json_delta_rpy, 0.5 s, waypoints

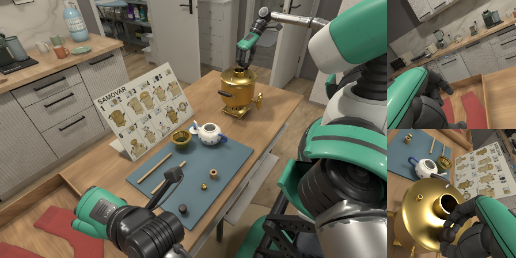R 502 -418 244, 0 1 -100, 35 94 1, 20, tips 15 29 124, 24 64 126, 6 63 125, -10 40 63, -21 40 57. L 413 455 280, 49 -10 -86, -85 -25 -46, 32, tips 16 -14 124, 15 -79 126, 6 -44 74, -10 -40 66, -21 -39 60. Base. Camera 95 520 699, 48 -59 -65, -80 -59 -6

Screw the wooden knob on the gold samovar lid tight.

{"right": {"position": {"x": -0.3, "y": -0.3, "z": -0.9}, "rotation": {"roll": -0.8, "pitch": 0.4, "yaw": -33.6}, "grip": 0.05, "thumb": {"thumb_x": 0.9, "thumb_y": 9.9, "thumb_z": -1.9}, "index": {"index_x": -1.1, "index_y": -7.2, "index_z": -1.9}, "middle": {"middle_x": -0.6, "middle_y": -3.6, "middle_z": -0.8}, "ring": {"ring_x": 0.1, "ring_y": 0.4, "ring_z": -5.1}, "little": {"little_x": 0.1, "little_y": 0.4, "little_z": -3.7}}, "left": {"position": {"x": 0.1, "y": 0.2, "z": -0.2}, "grip": 0.34, "thumb": {"thumb_x": 0.0, "thumb_y": 0.3, "thumb_z": 0.0}, "index": {"index_x": 0.0, "index_y": 0.1, "index_z": 0.0}, "middle": {"middle_x": 0.0, "middle_y": 0.0, "middle_z": -0.1}, "ring": {"ring_x": -0.1, "ring_y": 0.1, "ring_z": -0.8}, "little": {"little_x": 0.5, "little_y": 0.1, "little_z": -0.8}}, "base": {"forward": 0.1, "left": 0.0, "turn_left": 0.0}}
